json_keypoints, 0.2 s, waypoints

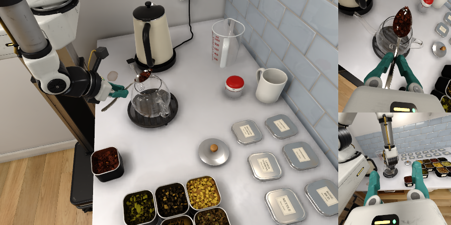R 345 -16 378, -9 99 -8, 99 9 7, 72. L 237 301 156, -31 62 -72, 89 45 0, 7. Camera 697 383 587, -63 7 -78, 20 98 -7
{"right": {"points": [355.1, -135.2, 387.5, 299.0, -20.3, 374.3, 390.3, -11.8, 381.0]}, "left": {"points": [274.7, 227.1, 242.2, 248.9, 307.1, 155.6, 225.1, 295.1, 155.7]}}

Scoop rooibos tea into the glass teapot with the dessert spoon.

{"right": {"points": [355.3, -135.6, 387.3, 299.2, -20.8, 374.1, 390.5, -12.2, 380.9]}, "left": {"points": [274.1, 229.3, 242.5, 244.9, 307.8, 156.0, 227.0, 298.5, 156.0]}}
